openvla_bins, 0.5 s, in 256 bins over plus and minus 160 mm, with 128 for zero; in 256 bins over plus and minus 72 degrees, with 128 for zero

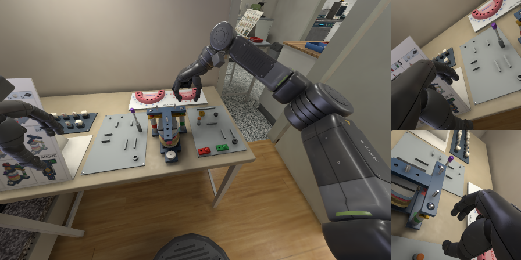R -29 -126 511, -5 70 71, -100 -8 1, 45, tips 15 17 124, 23 77 125, 6 78 125, -10 41 66, -21 39 59. L -312 33 273, -4 68 73, 36 69 -63, 74, tips 15 -2 124, 24 -91 126, 7 -92 125, -10 -40 66, -21 -39 59. Base. Camera 1245, 4 -69 -73

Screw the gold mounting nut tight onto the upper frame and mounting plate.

170 135 190 129 128 128 109 128 128 128 128 127 128 129 126 128 128 128 128 128 128 128 128 128 128 128 128 128 198 128 128 128 128 128 128 128 128 128 128 128 128 128 128 128 128 128 128
